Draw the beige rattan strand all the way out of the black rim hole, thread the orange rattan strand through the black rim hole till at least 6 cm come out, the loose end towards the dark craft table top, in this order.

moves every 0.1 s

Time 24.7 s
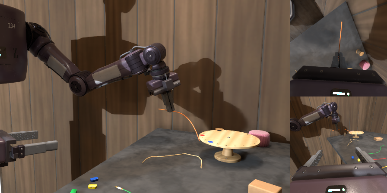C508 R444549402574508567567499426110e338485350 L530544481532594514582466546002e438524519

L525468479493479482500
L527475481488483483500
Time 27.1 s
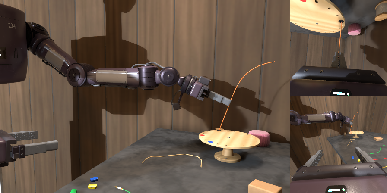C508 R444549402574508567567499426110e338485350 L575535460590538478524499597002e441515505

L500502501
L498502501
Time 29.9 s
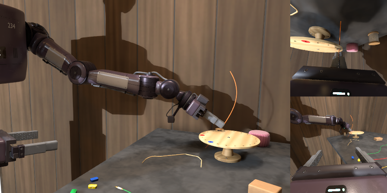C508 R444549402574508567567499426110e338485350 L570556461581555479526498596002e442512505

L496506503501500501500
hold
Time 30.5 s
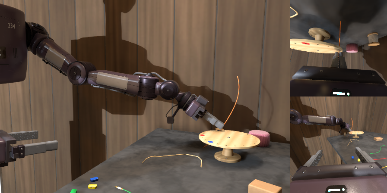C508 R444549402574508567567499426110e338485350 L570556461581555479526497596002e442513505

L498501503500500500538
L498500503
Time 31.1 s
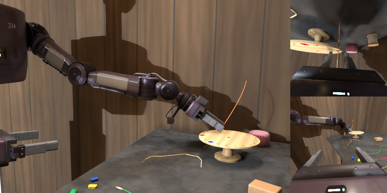C508 R444549402574508567568499426110e338485350 L570556462581555480526497596040e441514505

L494494502
L489490503
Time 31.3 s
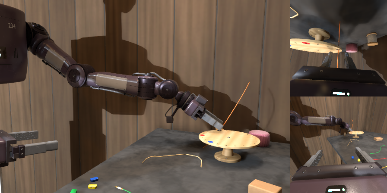C508 R444549402574508567568499426110e338485350 L569555462581555480526497596040e440515505

L481484506
L473477508
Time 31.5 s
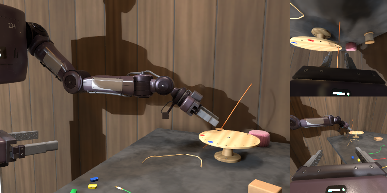C508 R444549402574508567568499426110e338485350 L564551463581555479526497596040e436521506

L467472509
L466471509
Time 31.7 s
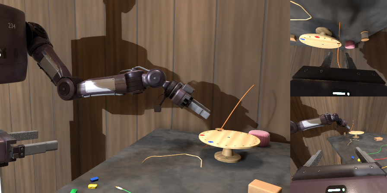C508 R444549402574508567568499426110e338485350 L557545465581555479526497596040e430528507

L472475508
L480482507
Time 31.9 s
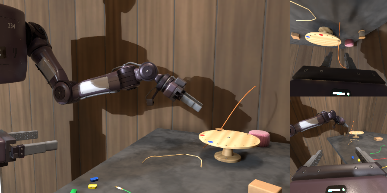C508 R444549402574508567568499426110e338485350 L551540466581555479527497596040e426532508

L489491504
L496497502
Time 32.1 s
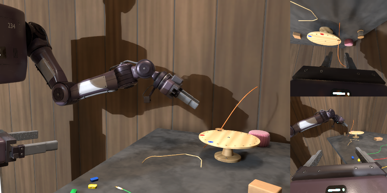C508 R444549402574508567568499426110e338485350 L549538467581555479526497596040e424534509

hold
hold
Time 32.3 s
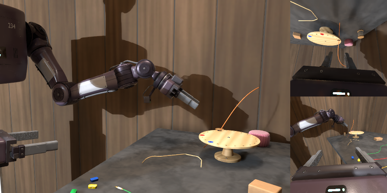C508 R444549402574508567567499426110e338485350 L550538467581555479526497596040e424534509

hold
hold
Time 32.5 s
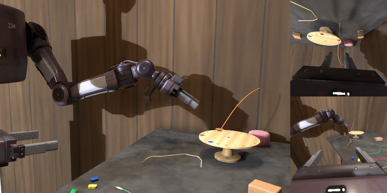C508 R444549402574508567567499426110e338485350 L550538467581555479526497596040e424534509

L500499501
L501499501
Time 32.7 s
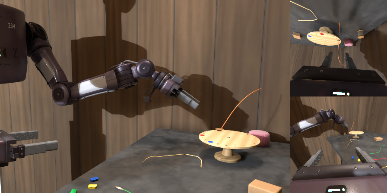C508 R444549402574508567567499426110e338485350 L550538467581555480526497596040e424534509

hold
hold
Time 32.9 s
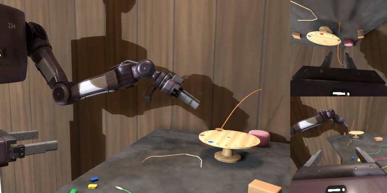C508 R444549402574508567567499426110e338485350 L550538467581555480526497596040e424533509

hold
hold
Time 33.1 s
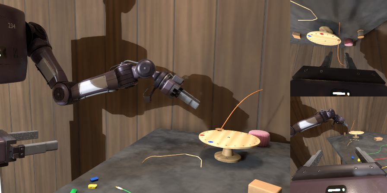C508 R444549402574508567567499426110e338485350 L550538467581555480526497596040e424533509

hold
hold
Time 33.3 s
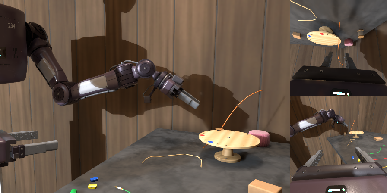C508 R444549402574508567567499426110e338485350 L550538466581555480526497596040e424533509

hold
hold
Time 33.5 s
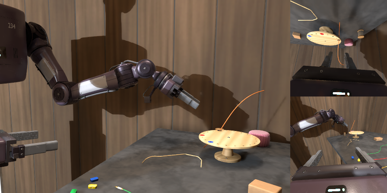C508 R444549402574508567567499426110e338485350 L550538466581555480526497596040e424533509

hold
hold
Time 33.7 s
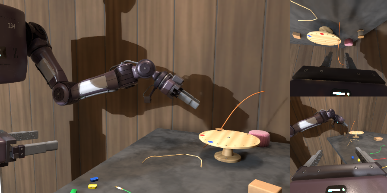C508 R444549402574508567567499426110e338485350 L550538466581555479526497596040e424533509

hold
hold
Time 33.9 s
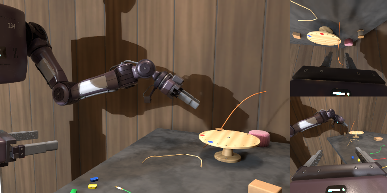C508 R444549402574508567567499426110e338485350 L550538466581555479526497596040e424533509

hold
hold
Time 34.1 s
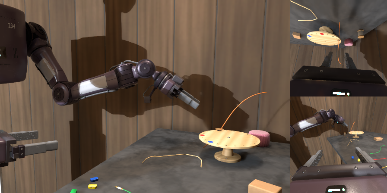C508 R444549402574508567567499426110e338485350 L550538466581555479526497596040e424533509

hold
hold
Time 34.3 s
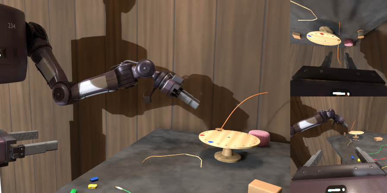C508 R444549402574508567567499426110e338485350 L550538466581555480526497596040e424533509

hold
hold
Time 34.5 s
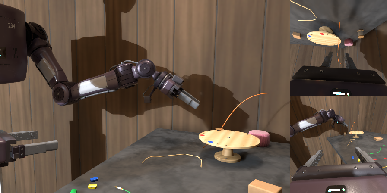C508 R444549402574508567567499426110e338485350 L550538466581555480526497596040e424533509

hold
hold
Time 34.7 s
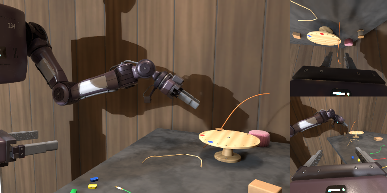C508 R444549402574508567567499426110e338485350 L550538466581555480526497596040e424533509

hold
hold
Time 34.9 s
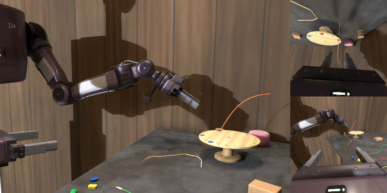C508 R444549402574508567567499426110e338485350 L550538466581555480526497596040e424533509

hold
hold
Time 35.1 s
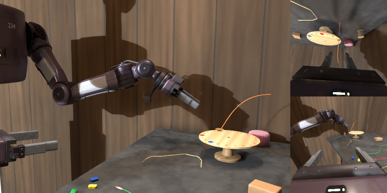C508 R444549402574508567567499426110e338485350 L550538466581555480526497596040e424533509

hold
hold
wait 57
done
